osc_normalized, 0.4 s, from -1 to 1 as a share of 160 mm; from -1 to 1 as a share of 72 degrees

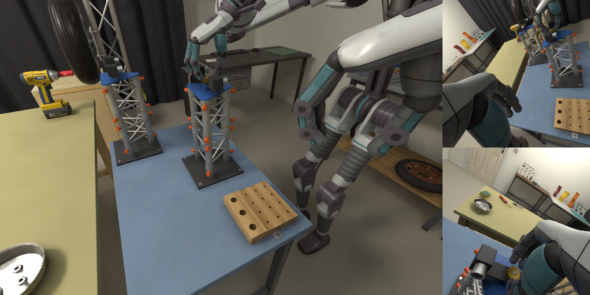R 603 -97 1088, 5 -1 -100, 100 -5 5, 28, tips 22 34 153, 34 82 155, 9 82 155. L 562 380 1134, 0 0 -100, -70 71 0, 48, tips 21 -24 153, 34 -92 155, 10 -93 155. Base. Camera 797 528 1283, -29 -75 -60, -93 36 -1

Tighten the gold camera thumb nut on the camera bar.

[0.001, 0.004, 0.052, -0.001, -0.001, 0.150, 0.53, 0.000, 0.000, 0.000, 0.000, 0.000, 0.000, 0.000, 0.000, 0.000, 0.000, 0.000, 0.000, 0.000, 0.000, 0.000, 0.18, 0.000, 0.000, 0.000, 0.000, 0.000, 0.000, 0.000, 0.000, 0.000, 0.000, 0.000, 0.000]
